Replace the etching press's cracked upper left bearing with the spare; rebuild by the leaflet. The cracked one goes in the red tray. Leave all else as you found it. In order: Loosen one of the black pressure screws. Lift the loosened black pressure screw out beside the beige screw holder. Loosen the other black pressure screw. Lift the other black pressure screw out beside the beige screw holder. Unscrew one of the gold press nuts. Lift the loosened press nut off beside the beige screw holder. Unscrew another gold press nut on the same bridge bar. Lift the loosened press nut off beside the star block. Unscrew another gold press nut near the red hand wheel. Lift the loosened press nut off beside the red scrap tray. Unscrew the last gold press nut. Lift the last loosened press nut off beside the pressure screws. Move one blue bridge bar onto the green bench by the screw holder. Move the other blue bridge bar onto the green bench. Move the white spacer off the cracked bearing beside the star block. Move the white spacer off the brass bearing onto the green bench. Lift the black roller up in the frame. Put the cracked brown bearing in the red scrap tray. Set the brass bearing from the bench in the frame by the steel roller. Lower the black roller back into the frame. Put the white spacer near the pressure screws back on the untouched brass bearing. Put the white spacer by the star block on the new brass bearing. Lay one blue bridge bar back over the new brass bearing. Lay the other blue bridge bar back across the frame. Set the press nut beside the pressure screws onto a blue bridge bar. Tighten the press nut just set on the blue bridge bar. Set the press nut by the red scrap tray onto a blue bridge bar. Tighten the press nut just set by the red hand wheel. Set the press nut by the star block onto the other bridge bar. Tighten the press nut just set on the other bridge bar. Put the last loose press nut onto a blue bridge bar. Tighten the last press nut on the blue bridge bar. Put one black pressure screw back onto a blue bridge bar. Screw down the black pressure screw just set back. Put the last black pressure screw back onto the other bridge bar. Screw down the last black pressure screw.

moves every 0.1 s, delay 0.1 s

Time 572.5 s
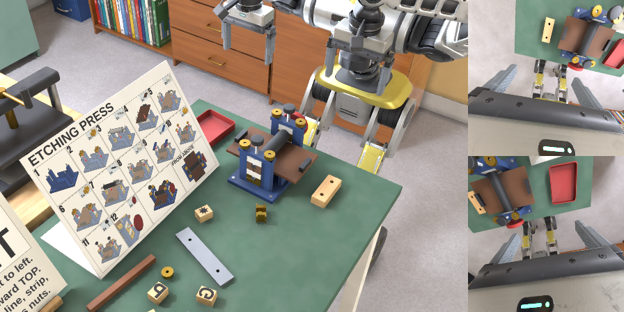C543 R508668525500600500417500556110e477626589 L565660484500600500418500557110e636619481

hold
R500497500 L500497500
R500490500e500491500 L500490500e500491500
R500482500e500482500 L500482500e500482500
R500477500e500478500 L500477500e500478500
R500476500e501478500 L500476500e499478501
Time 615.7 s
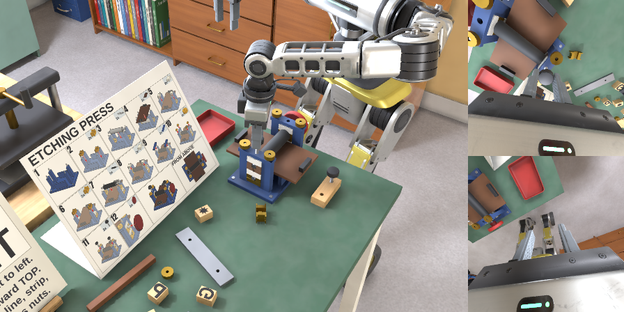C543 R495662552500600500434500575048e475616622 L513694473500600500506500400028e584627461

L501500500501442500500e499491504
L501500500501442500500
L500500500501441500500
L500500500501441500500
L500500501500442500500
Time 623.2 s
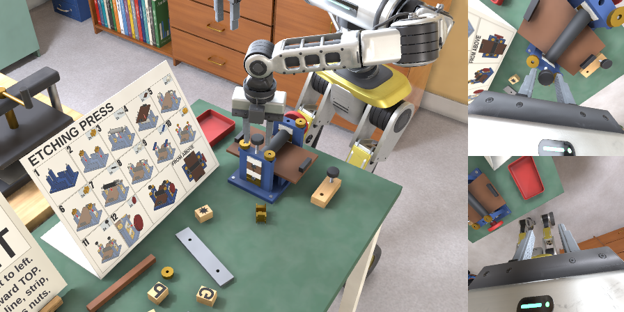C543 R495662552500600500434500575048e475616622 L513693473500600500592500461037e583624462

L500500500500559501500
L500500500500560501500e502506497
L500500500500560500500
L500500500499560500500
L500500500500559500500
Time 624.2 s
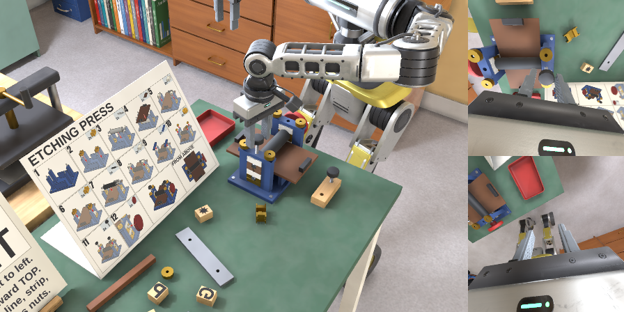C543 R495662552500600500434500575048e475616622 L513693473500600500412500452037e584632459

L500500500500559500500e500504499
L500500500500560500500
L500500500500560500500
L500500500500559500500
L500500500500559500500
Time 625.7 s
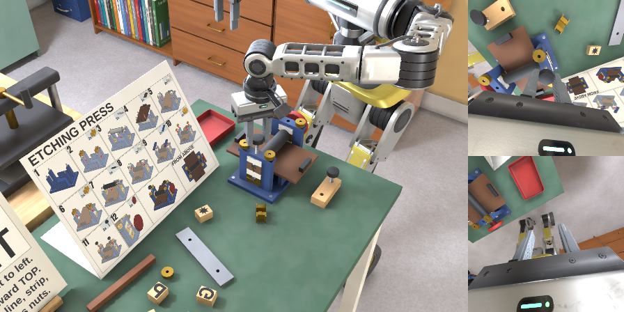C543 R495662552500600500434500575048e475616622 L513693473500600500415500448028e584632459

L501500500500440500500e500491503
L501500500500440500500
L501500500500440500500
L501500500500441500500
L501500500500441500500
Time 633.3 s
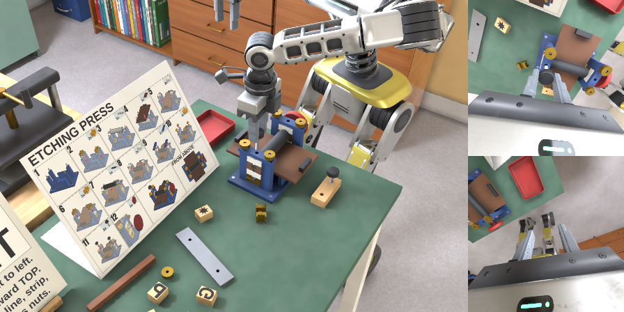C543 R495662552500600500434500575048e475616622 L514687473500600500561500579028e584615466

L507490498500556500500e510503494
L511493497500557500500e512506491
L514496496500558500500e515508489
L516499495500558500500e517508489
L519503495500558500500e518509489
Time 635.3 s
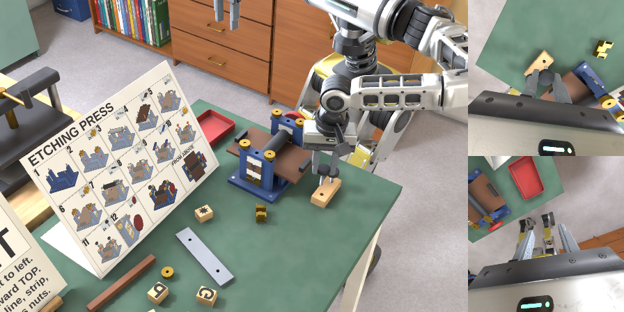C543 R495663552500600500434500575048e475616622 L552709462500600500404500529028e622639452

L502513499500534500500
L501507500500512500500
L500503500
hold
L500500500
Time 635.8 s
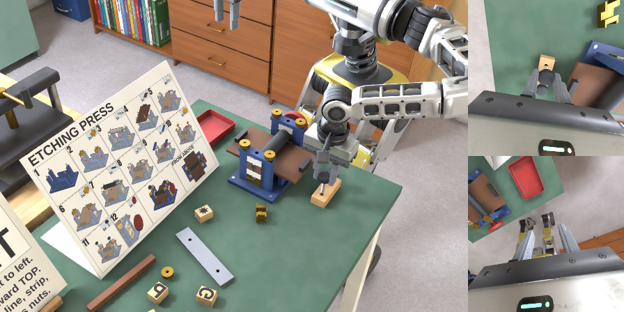C543 R495662552500600500434500575048e475616622 L552713462500600500417500556028e622642452

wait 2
L500502501
L500504501
L500505501500501500500
L500504500
L500504500
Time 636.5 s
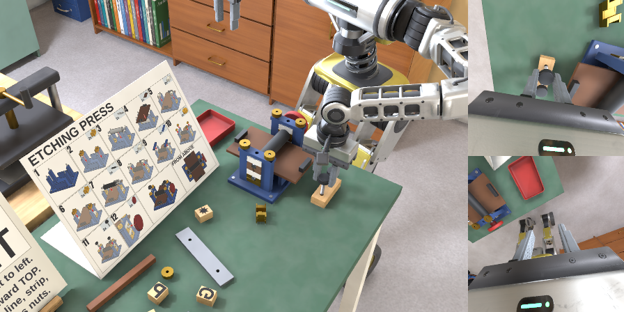C543 R495662552500600500434500575048e475616622 L552714462500600500418500557028e622642451

L500504500
hold
hold
hold
L500505500
L500510500
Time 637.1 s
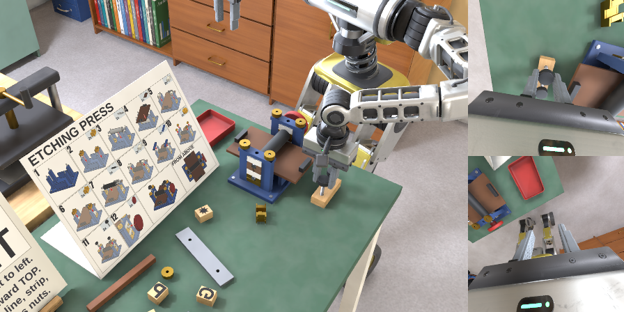C543 R495662552500600500434500575048e475616622 L552716462500600500418500557028e622643451

L500509500
L500505500
L500502500
hold
hold
L500501500500500500514
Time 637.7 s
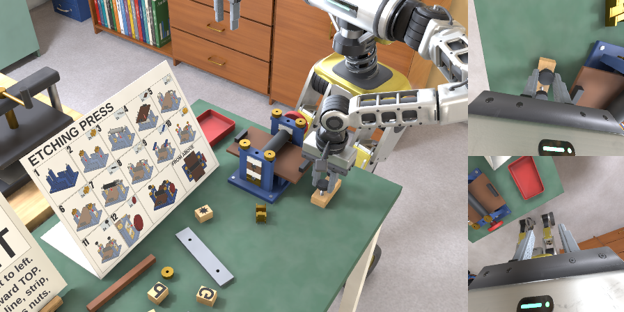C543 R495662552500600500434500575048e475616622 L552719462500600500418500557028e621644451

hold
hold
hold
L500497500
L500492500
L500486500
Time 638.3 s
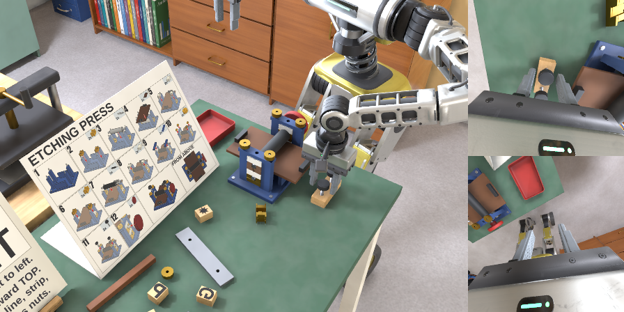C543 R495662552500600500434500575048e475616622 L553718462500600500418500557042e621644451

L500482500
L494478501500507500496e496487501
L484472503500518500500e487486500
L472468505499526500500e475487500
L460469508500528500500e462485502
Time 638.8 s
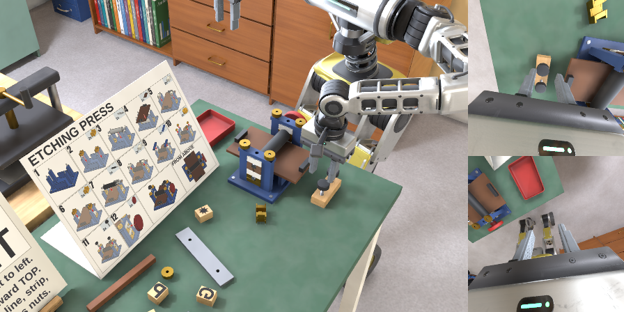C543 R495662552500600500434500575048e475616622 L546704463500600500433500574038e616638452

L452471509500528500500
L450475509500528500500
L456485509500529500500
L466498507500529500500
L480509504500522500500
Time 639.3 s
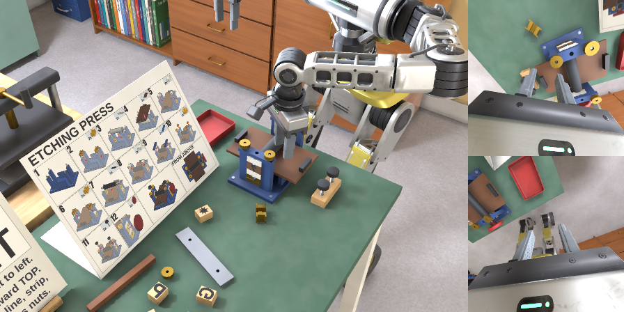C543 R495662552500600500434500575048e475616622 L524694468500600500476500597038e593634455

L492516501500511501500
L498516500
L500512499
L500507500
hold
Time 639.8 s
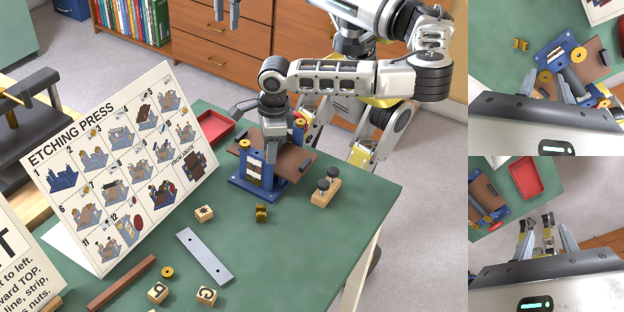C543 R495662552500600500434500575048e475616622 L520701468500600500491500600038e591637455

hold
hold
L500500499500500500462
hold
L500500501500500500500
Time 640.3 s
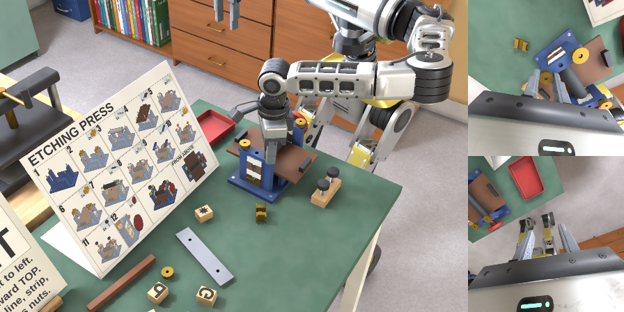C543 R495662552500600500434500575048e475616622 L520701468500600500490500600025e591637455

hold
L500500501500487500500
L501500500500463500500e500494501
L501500500500447500500
L501500500500442500500
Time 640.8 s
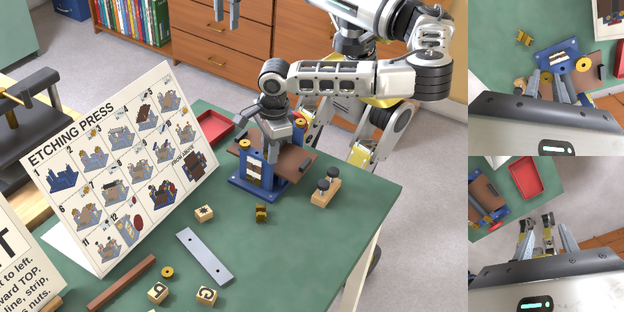C543 R495662552500600500434500575048e475616622 L520701468500600500447500585025e591636456

L501500500500441500500
L501500500500441500500e499493502
L500500501500441500500
L500500501500441500500
L500500501501442500500
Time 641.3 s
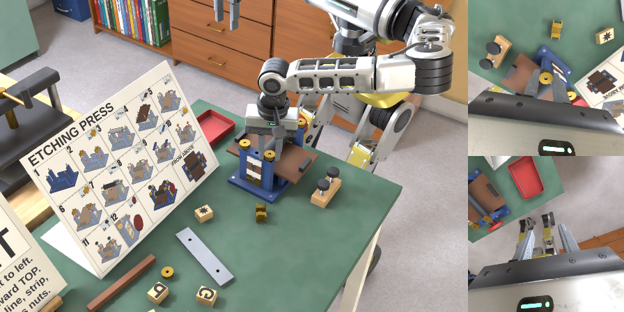C543 R495662552500600500434500575048e475616622 L520701468500600500402500479025e590633456

L500500501501442500500e500493502
L500500500500441500500
L500500500500441500500
L500500500500441500500
L500500500500441500500e498492503
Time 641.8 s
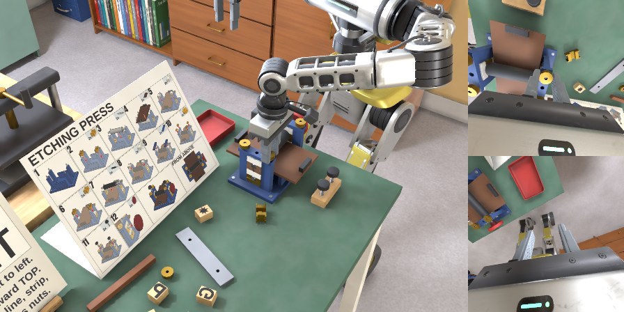C543 R495662552500600500434500575048e475616622 L520701468500600500464500407025e590630457

L500500500500442500500
L500500500500442500500
L500500500500441500500e498490504
L500500500500441500500
L500500500500441500500
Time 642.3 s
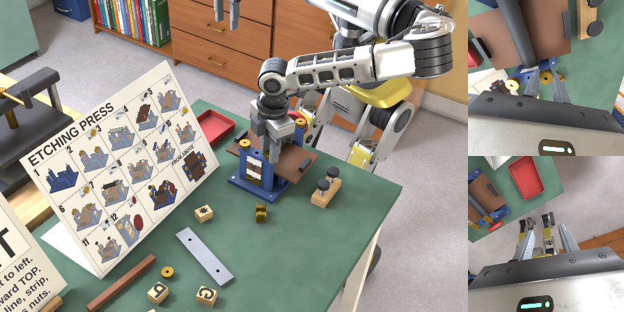C543 R495662552500600500434500575048e475616622 L520701468500600500567500425025e589625459

L500500500500441500500
L500500500500442500500e498489506
L500500500500442500500
L500500500500441500500e501498501
L500500500500441500500
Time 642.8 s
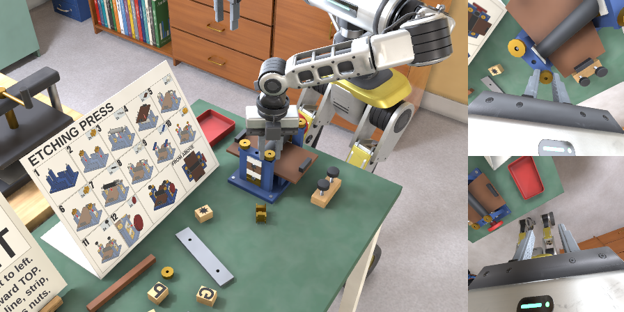C543 R495663552500600500434500575048e475616622 L520701468500600500597500526025e588621462

L500500500500441500500
L500500500500442500500
L501500500500455500500
L501500500500478500500
L501500500500494500500
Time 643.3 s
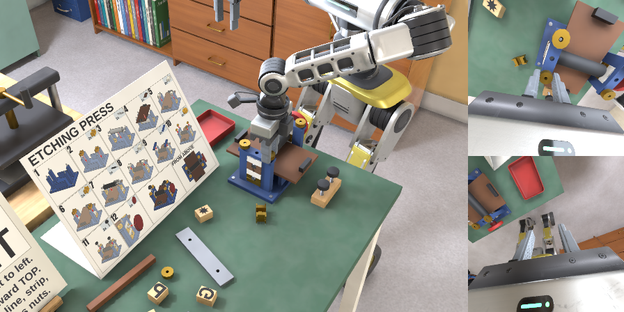C543 R495662552500600500434500575048e475616622 L520701468500600500544500590025e587618463

hold
hold
L501500500500525500510
L501500500500550500508
L500500500500560500500
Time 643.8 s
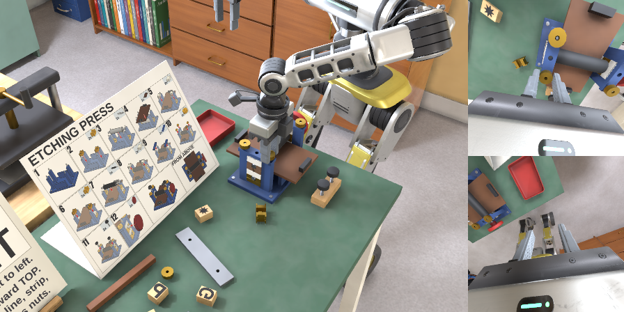C543 R495662552500600500434500575048e475616622 L520701468500600500572500569035e588620462

L499500500500560501500
L500500500500560501500e503508495
L501500500500560500500
L500500500500559500500
L499500499500559500500
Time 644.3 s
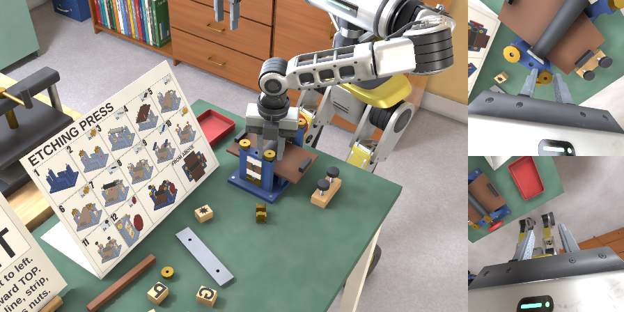C543 R495662552500600500434500575048e475616622 L520701468500600500593500464033e589626459

L500500500500560500500
L500500500500560501500e502504498
L500500500500559501500
L500500500500559500500
L500500500500560500500
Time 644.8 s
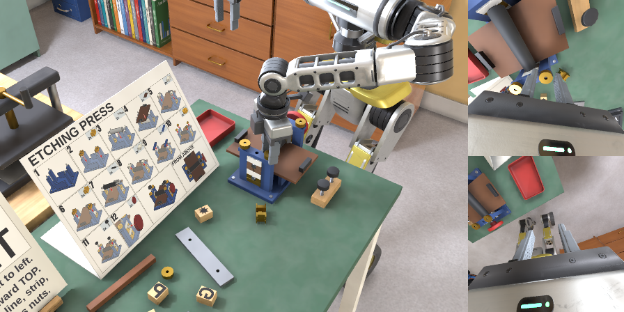C543 R495662552500600500434500575048e475616622 L520701468500600500509500400033e590629458

L500500500500560500500
L500500500500559500500
L500501500500559500500e501503499
L500500500500560500500
L500499501500560500500
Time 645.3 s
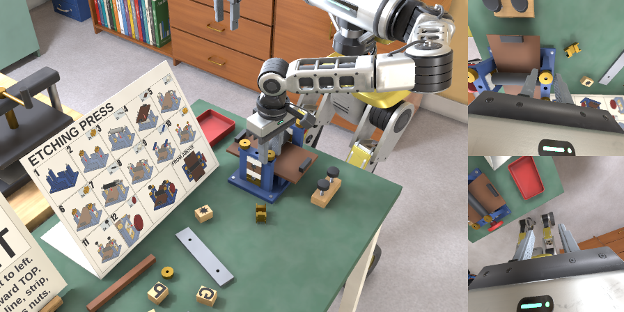C543 R495662552500600500434500575048e475616622 L520701468500600500414500449033e590633457

L500500500500559500500
L500501499500559500500
L500500500500560500500e501503499
L500500500500552500467
L500500500500510500500
